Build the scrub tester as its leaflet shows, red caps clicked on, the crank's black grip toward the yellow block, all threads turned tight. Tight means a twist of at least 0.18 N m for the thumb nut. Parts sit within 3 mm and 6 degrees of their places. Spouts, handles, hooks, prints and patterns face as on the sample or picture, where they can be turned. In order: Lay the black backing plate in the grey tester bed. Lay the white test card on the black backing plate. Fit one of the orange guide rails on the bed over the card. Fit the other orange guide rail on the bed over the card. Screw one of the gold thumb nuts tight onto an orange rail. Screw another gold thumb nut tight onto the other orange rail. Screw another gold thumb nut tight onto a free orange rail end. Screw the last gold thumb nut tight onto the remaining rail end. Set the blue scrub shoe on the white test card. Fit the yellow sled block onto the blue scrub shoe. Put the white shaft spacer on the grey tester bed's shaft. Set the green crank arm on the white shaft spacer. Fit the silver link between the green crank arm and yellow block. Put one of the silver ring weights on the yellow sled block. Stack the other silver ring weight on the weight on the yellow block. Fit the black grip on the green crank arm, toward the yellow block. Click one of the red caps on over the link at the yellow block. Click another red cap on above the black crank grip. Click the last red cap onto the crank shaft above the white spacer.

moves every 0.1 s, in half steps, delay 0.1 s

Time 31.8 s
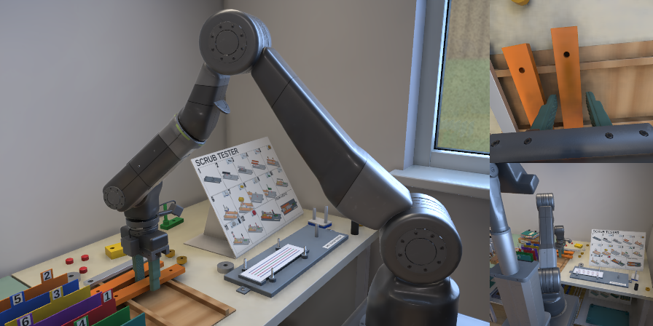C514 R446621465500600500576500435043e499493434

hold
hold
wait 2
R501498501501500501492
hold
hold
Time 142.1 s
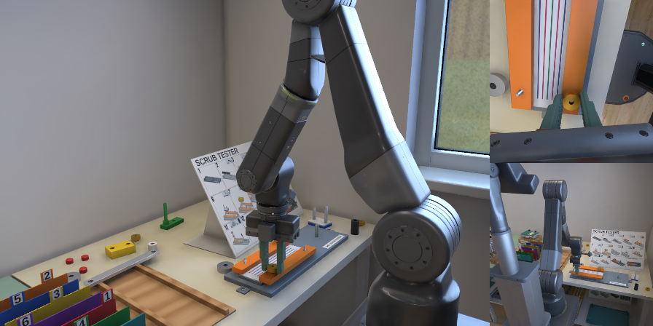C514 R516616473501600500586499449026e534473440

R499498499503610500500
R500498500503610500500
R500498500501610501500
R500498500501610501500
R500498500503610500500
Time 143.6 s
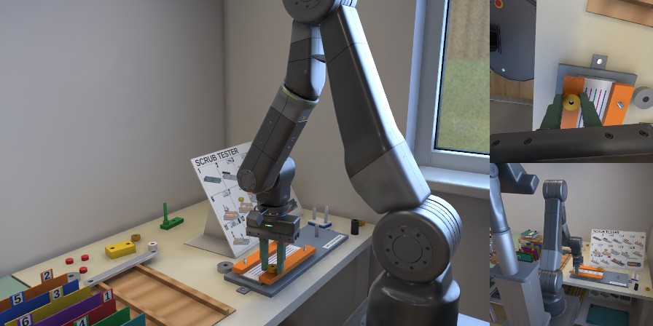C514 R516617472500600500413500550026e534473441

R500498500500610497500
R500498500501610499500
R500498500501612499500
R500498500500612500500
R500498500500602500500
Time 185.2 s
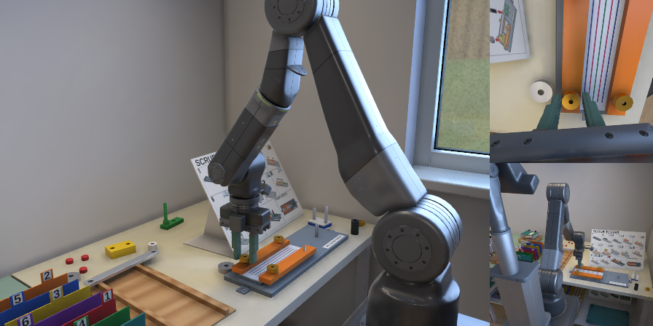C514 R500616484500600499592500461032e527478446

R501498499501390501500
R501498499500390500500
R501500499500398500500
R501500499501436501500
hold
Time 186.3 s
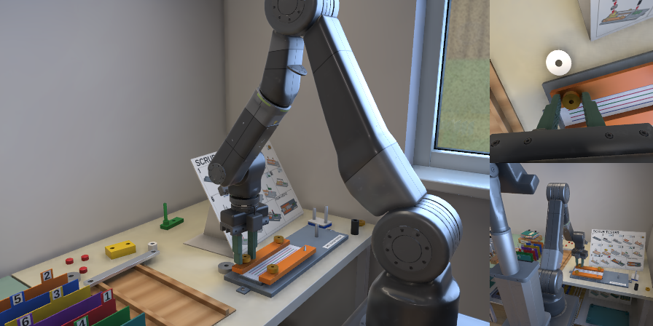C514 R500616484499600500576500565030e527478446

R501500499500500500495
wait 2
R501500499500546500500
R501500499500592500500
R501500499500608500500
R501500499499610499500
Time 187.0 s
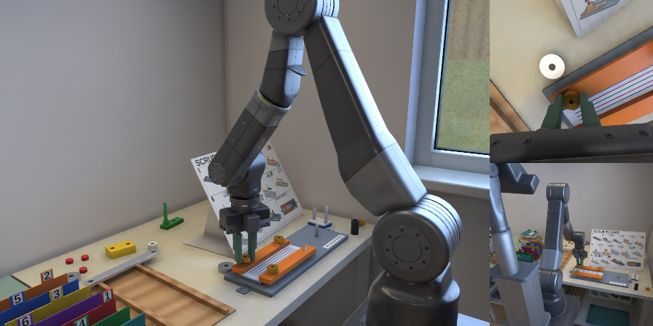C514 R500616484499600500593500537024e527478446

R501500499499610499500
R503500500500610500500
R503500500500612500500
R503500500500612500500
R503500500500610500500
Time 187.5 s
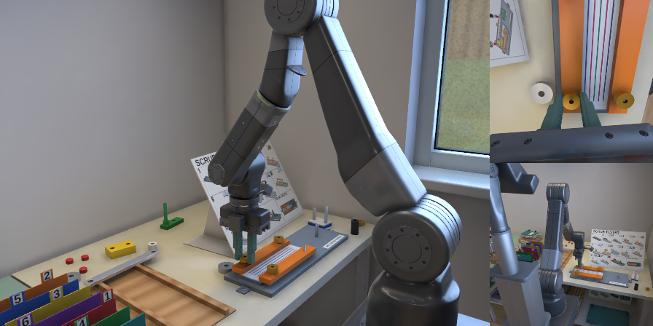C514 R500616484500600500578500438024e527478446

R501500499500610500500
R501500499500610500500
R501500499499610501500
R503500500499610501500
R503500500500610500500
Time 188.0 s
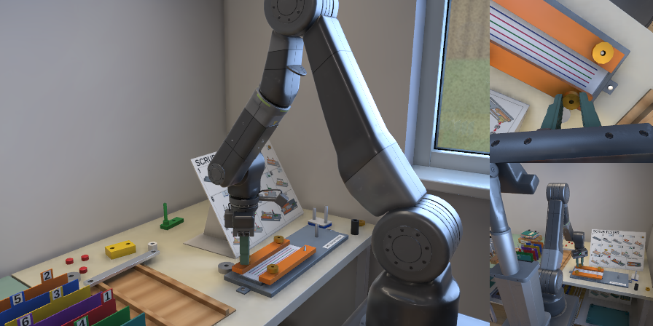C514 R500616485500600500486500401024e527478446

R501500499499610501500
R501500499499610501500
R501500499499610501500
R501500499499612501500
R501500499499612501500
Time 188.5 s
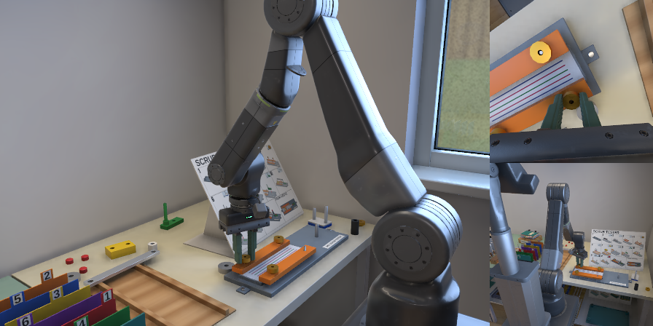C514 R500616485500600500408500462024e527478446

R501500499499610501500
R501500499500610500500
R501500499500610500500
R501500499500610500500
R501500499500610500500
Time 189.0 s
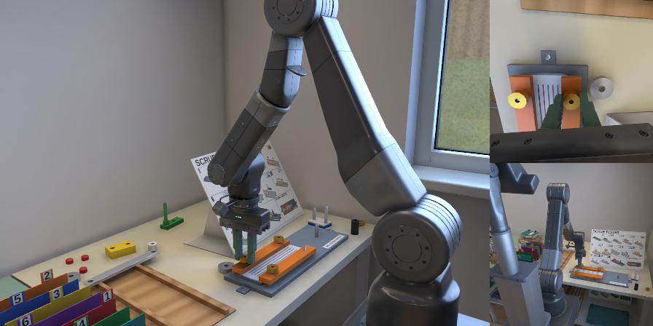C514 R500616485500600500421500561024e527478446

R501500499500610500500
R501500499500610500500
R501500499500610500500
R501500499500604500500
R501500499500564500500
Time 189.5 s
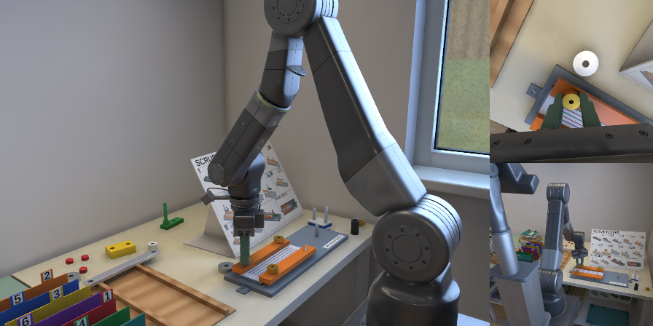C514 R500616484500600500512500599024e527478446

R501500499500522500500
hold
hold
R501500499500500500510
R501500499500500500508
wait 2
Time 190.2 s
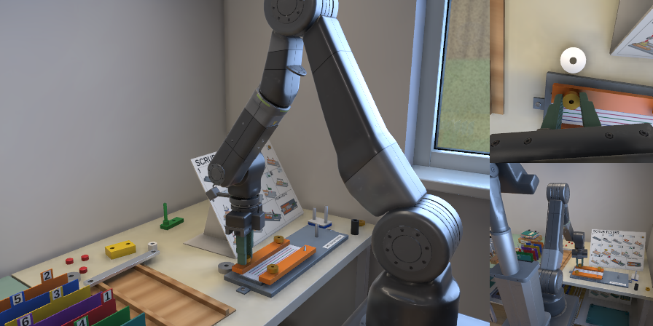C514 R500616484500600500540500592024e527478446

hold
hold
R500498500500492500500
R500498500500454500500
R501498499500412500500
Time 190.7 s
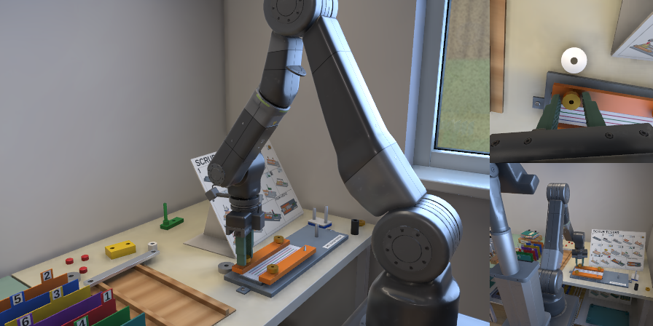C514 R500616485500600500534500594032e527478446

R501498499501394501500
R501498499501390501500
R501500499500390500500
R501500499500390500500
R503500500500390500500
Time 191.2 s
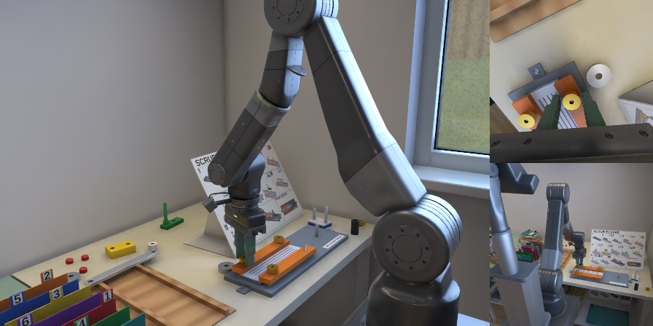C514 R500616484500600500439500579032e527478446

R503498500500390500500
R501498499500390500500
R501498499500390500500
R501500499500390500500
R500500500500390500500
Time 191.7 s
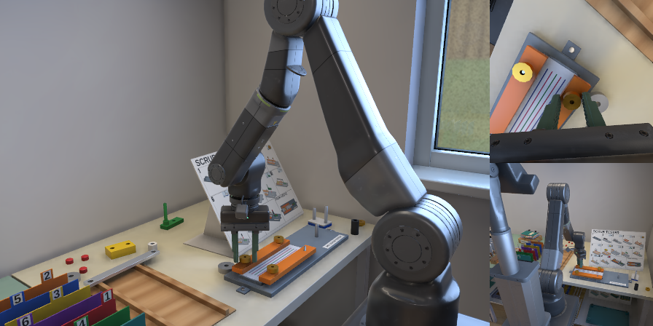C514 R500616484500600500401500487032e527478446

R500498500500390500500
R501498499501390501500
R501498499501390501500
R501498499500390500500
R501500499500390500500
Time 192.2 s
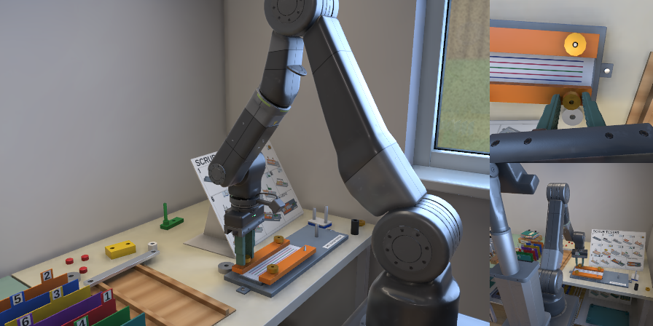C514 R500616485500600500461500408032e527478446

R501500499500390500500
R501498499501390499500
R500498500501390501500
R501500499501390501500
R501500499500390500500
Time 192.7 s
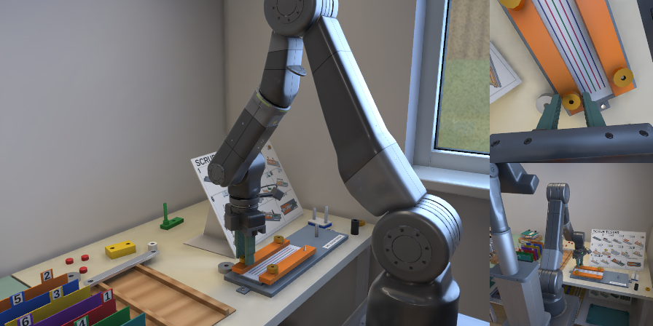C514 R500616485499600500560500420032e527478446

R501498499500388500500
R501498499500390500500
R501498499500390500500
R501500499501390501500
R501500501501390501500
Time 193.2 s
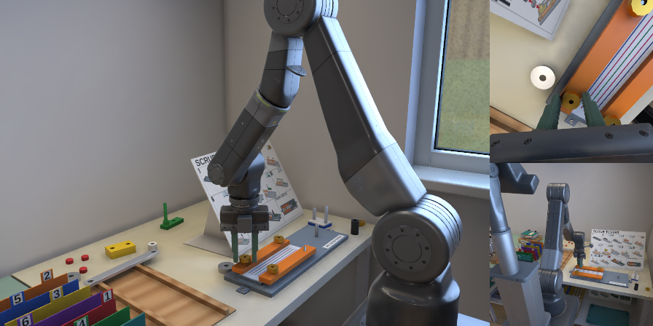C514 R500616484500600500599500512032e527478446

R501498499500398500500
R501498499500436500500
hold
R501500499500496500500
R501500499500500500489
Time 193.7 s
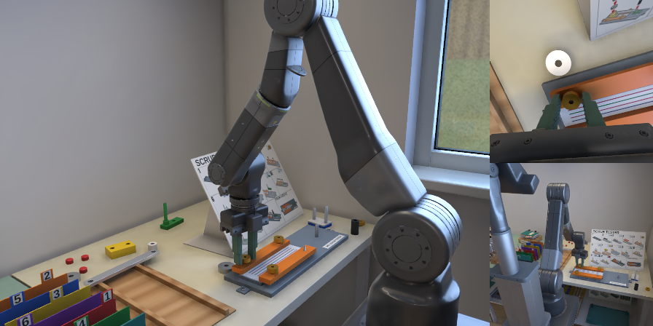C514 R500616484500600500575500566032e527478446

hold
hold
hold
hold
hold
R501498499500500500493
R501498499500500500504
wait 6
R501498499500546500500
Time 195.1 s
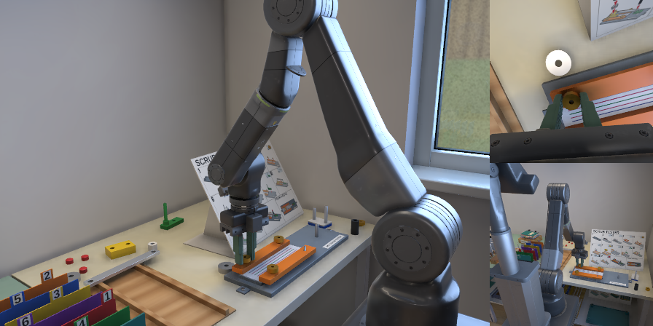C514 R500616484500600500576500565026e527478446

R501498499500592500500
R501498499500608500500
R501498499500610500500
R501498499500610500500
R501498499500610500500
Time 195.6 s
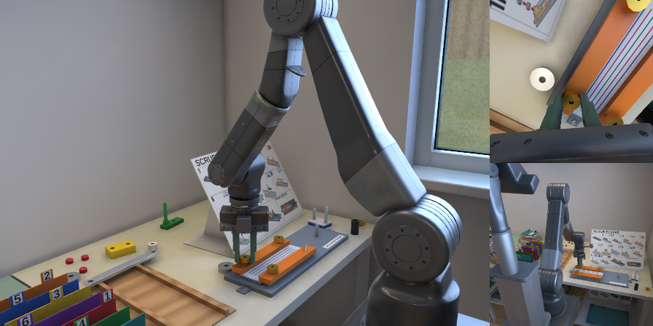C514 R500616484500600500599500485026e527478446

R501498499500610500500
R503498500500610500500
R503498500500610500500
R501498499500612500500
R501498499500612500500
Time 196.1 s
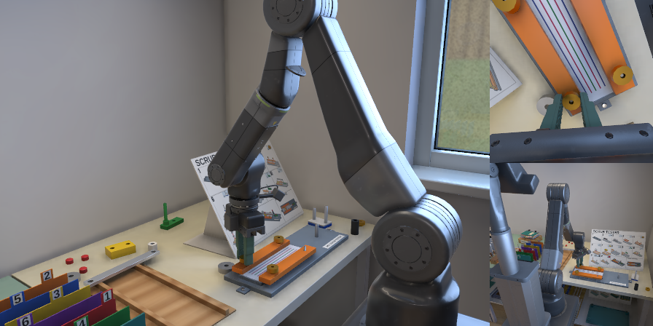C514 R500616484500600500538500407026e526478446

R501498499500610500500
R501498499500610500500
R501498499499610501500
R501498499499610501500
R501498499500610500500
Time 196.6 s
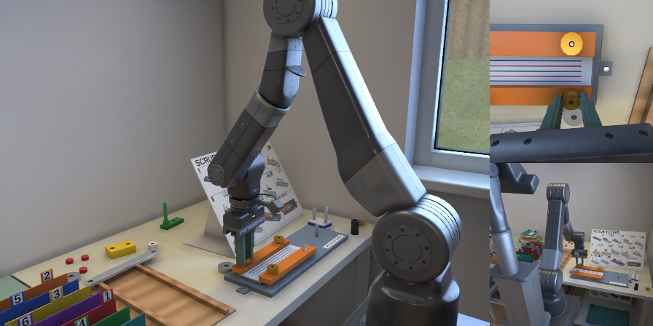C514 R500617485500600500439500421026e526478446

R501498499500610500500
R501498499499610501500
R501498499500610500500
R501498499500612500500
R501498499500612500500
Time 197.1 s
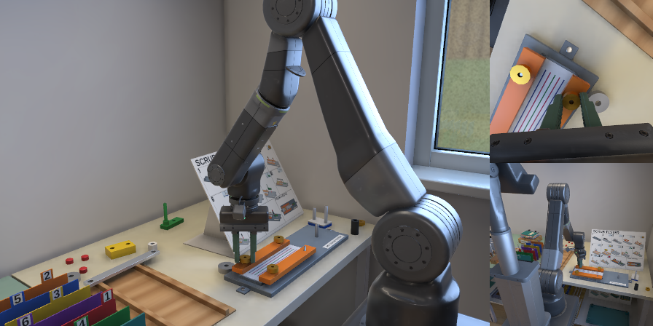C514 R500617485500600500401500513026e526478446

R501498499500610500500
R501498499500610500500
R501498499500610500500
R501498499500610500500
R501498499500610500500
